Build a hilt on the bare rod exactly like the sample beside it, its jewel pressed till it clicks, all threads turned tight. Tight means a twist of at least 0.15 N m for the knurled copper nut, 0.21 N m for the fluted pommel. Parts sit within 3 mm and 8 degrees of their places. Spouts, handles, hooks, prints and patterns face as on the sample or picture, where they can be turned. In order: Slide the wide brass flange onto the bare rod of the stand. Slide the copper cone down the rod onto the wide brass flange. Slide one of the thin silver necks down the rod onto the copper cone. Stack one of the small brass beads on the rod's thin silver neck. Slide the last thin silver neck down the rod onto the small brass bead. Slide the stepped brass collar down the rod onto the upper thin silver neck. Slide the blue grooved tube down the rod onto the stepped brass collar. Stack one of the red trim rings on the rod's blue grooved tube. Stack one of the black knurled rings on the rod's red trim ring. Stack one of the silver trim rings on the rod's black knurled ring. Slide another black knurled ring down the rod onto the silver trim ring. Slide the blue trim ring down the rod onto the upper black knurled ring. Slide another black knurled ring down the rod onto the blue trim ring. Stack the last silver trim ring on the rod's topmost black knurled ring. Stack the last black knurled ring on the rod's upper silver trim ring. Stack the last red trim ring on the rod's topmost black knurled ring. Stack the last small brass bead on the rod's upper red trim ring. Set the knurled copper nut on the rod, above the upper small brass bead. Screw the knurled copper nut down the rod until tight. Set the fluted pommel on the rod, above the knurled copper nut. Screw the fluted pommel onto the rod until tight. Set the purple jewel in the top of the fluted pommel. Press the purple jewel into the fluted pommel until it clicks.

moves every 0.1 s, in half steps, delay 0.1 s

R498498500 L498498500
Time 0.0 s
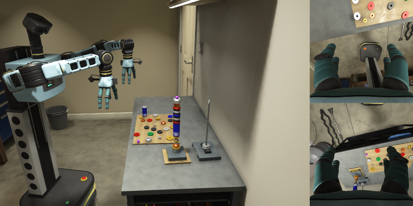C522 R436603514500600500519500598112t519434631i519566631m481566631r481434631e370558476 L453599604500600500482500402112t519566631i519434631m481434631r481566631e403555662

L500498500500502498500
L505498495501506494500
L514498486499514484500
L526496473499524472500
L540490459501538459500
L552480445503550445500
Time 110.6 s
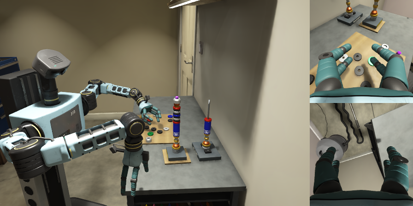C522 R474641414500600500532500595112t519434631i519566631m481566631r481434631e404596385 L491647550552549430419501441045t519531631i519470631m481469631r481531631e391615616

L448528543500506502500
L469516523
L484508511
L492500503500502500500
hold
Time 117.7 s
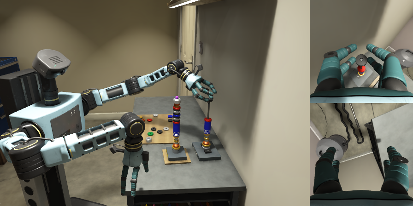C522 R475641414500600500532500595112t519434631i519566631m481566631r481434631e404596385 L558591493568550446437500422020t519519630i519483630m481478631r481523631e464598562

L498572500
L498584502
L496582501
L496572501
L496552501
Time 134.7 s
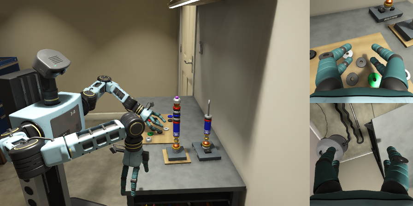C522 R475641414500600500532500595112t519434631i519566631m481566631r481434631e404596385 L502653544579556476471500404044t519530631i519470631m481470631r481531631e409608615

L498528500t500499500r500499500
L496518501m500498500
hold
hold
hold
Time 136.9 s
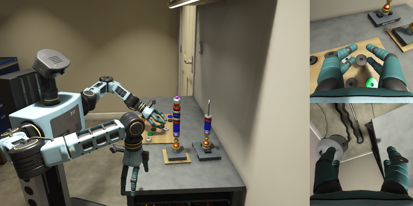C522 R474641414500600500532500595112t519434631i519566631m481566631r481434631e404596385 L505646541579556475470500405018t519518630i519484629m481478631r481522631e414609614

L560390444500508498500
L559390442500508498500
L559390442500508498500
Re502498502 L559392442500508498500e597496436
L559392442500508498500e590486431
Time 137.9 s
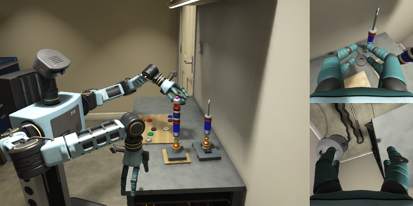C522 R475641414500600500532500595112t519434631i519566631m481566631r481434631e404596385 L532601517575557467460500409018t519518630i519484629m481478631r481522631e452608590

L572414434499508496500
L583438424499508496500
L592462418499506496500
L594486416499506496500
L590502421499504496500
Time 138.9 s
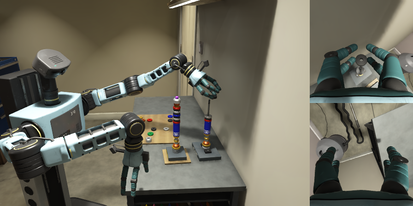C522 R475641413500600500532500595112t519434631i519566631m481566631r481434631e404596385 L562586489572557459451500413018t519518630i519484629m481478631r481522631e464592544

hold
hold
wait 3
L496500503
hold
hold
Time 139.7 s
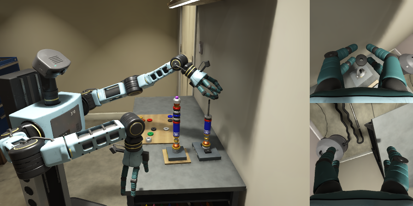C522 R475641413500600500532500595112t519434631i519566631m481566631r481434631e404596385 L563586489572556460451500413018t519518630i519484629m481478631r481522631e464592543

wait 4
L487500508
L478502514500498500500
L471504519
L471506519
L476508516
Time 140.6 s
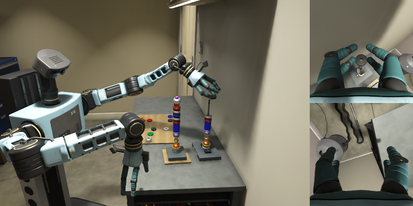C522 R475641413500600500532500595112t519434631i519566631m481566631r481434631e404596385 L561586491573556460452500412018t519518630i519484629m481478631r481522631e465594549

L485510510
L490512504
L496514501
L496518501
L496524501
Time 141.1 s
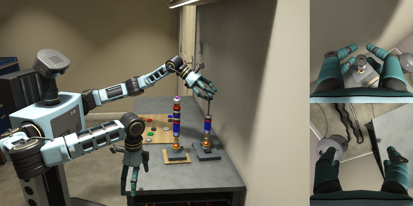C522 R475641414500600500532500595112t519434631i519566631m481566631r481434631e404596385 L558589493573556460452500412018t519518630i519484629m481478631r481522631e465597554

L498534502
L498546500
L498560500
L496570501
L496566501
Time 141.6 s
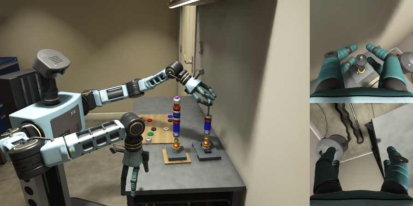C522 R474641413500600500532500595112t519434631i519566631m481566631r481434631e404596385 L558597493573556460452500412018t519518630i519484629m481478631r481522631e465602558

L496558503
L498542500
L498530502
hold
hold
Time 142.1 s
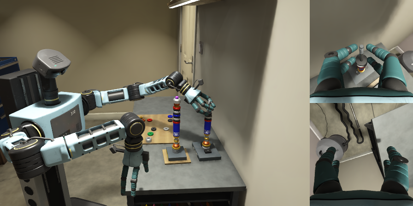C522 R475641414500600500532500595112t519434631i519566631m481566631r481434631e404596385 L558608493573556460452500412018t519518630i519484629m481478631r481522631e465608562

hold
hold
hold
hold
Lt500502500i500498501m500503499r500496499
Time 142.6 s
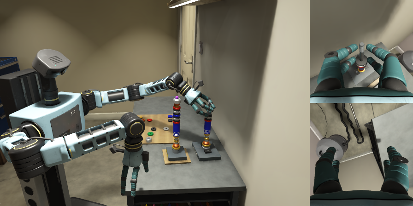C522 R475641413500600500532500595112t519434631i519566631m481566631r481434631e404596385 L558609493573556460452500412018t519518630i519484629m481478631r481522631e465608562

Lt500506501i500493502m500498500r500501500
L496500501t500510501i500488501m500494500r500506500
Lt500509501i500489501m500493500r500506500
Lr500506500
L498498500i500496500r500503500
hold
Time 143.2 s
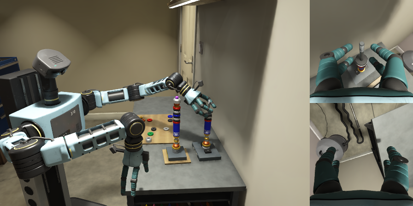C522 R475641414500600500532500595112t519434631i519566631m481566631r481434631e404596385 L558609493573556460452500412041t519529631i519472631m481471631r481529631e465608562

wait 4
L498498498
hold
hold
hold
L483498509
L467500520
L442502542
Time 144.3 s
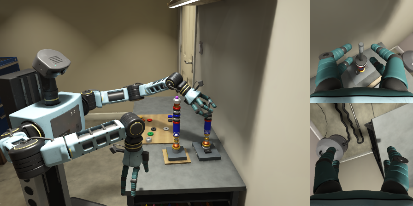C522 R475641413500600500532500595112t519434631i519566631m481566631r481434631e404596385 L558609493573556460452500412042t519529631i519471631m481471631r481529631e465608563

L425508561
L425522587500500498500
L438538607497500496500
L452548619497500496500
L459554624497500496500
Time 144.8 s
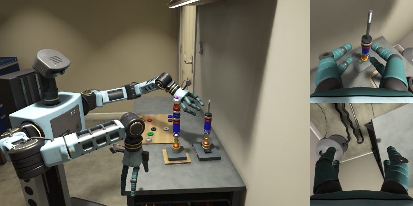C522 R474641414500600500532500595112t519434631i519566631m481566631r481434631e404596385 L545612506574554460452501412042t519529631i519471631m481471631r481529631e458613582

L464554625497500496500
L464554625497500494500
L464554625497500494500
L466554625497500494500
L466554625497500494500
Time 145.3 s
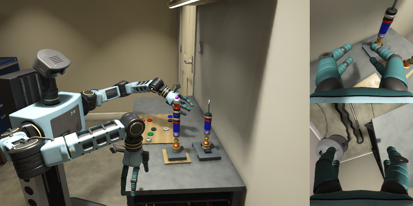C522 R475641414500600500532500595112t519434631i519566631m481566631r481434631e404596385 L537624532576550459453500412042t519529631i519471631m481471631r481529631e439615603

L466554625497498494500
L466552625497498494500
L466552625497498494500e413476528
L466552625497498494500
L466552625497498494500
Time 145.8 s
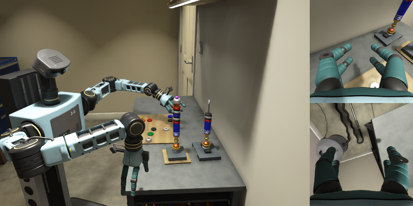C522 R475641414500600500532500595112t519434631i519566631m481566631r481434631e404596385 L530635559579546458453500412042t519529631i519471631m481471631r481529631e417609613

L466554627497498494500
L468552625497498494500
L467552621497500494500
L470548612497500494500
L474540589
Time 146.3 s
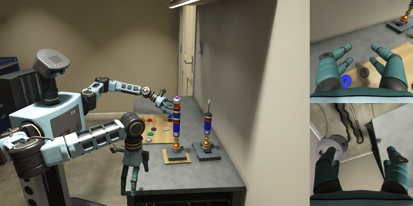C522 R475641414500600500532500595112t519434631i519566631m481566631r481434631e404596385 L524647585581542458454500411042t519529631i519471631m481471631r481529631e404612616

L480528564499500496500
L488516536
hold
hold
hold
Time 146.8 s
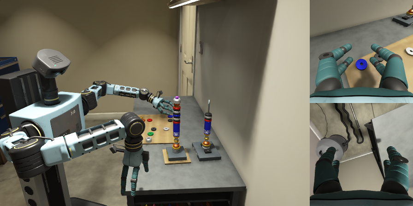C522 R475641414500600500532500595112t519434631i519566631m481566631r481434631e404596385 L520653598582539458454500411042t519529631i519471631m481471631r481529631e400617616

hold
L497510496
L497522496
L497530496
L498528498
L498518498
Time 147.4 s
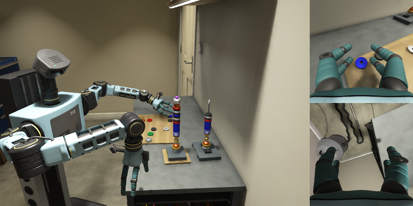C522 R475641414500600500532500595112t519434631i519566631m481566631r481434631e404596385 L520656598582539458454500411042t519529631i519471631m481471631r481529631e400618616

hold
hold
hold
L498504498t500494500i500506500m500506500r500494500
L498508498t500488500i500512500m500512500r500488500
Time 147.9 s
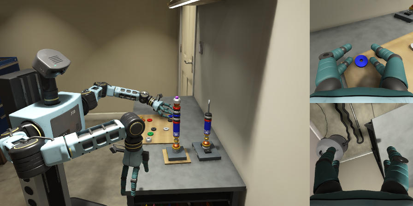C522 R475641414500600500532500595112t519434631i519566631m481566631r481434631e404596385 L520658598582539458454500411042t519529631i519471631m481471631r481529631e401619616

L498506498500498500500t500488500i500512500m500512500r500488500
L498504500t500498499i500502499m500502499r500497499
Lt500500499i500502499m500504498r500494498
Lt500501499
Li500501499
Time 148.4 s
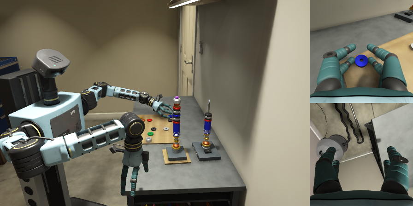C522 R474641414500600500532500595112t519434631i519566631m481566631r481434631e404596385 L520659598582539458455500411023t519520631i519480630m481477631r481525631e401619616

hold
hold
L498488500
L499470496
L509440478500502500500
L515418453500504500500
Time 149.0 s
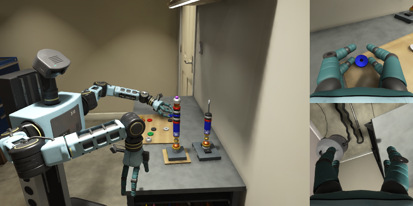C522 R475641414500600500532500595112t519434631i519566631m481566631r481434631e404596385 L520656598582539458455500411022t519519630i519481630m481477631r481524631e400619616

L525408427500506500500
L532410410500508500500
L537412401500508500500
L536412397500508498500e554486493
L536412395500508498500
